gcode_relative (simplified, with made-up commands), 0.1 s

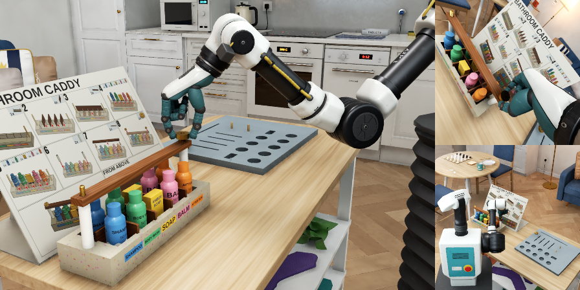R 632 -250 159, 0 2 -100, 98 -21 0, 15, tips 18 25 125, 15 67 126, 7 45 69, -10 42 61, -21 41 56. Base. Camera 772 625 429, -22 -92 -32, -97 24 -1

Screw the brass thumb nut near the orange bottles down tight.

G91 G1 X0.0 Y0.0 Z0.0 A0.0 B0.0 C0.0 S16.7
M100 (thumb) -6.4 1.8 0.0
M100 (index) 6.3 -1.6 0.0
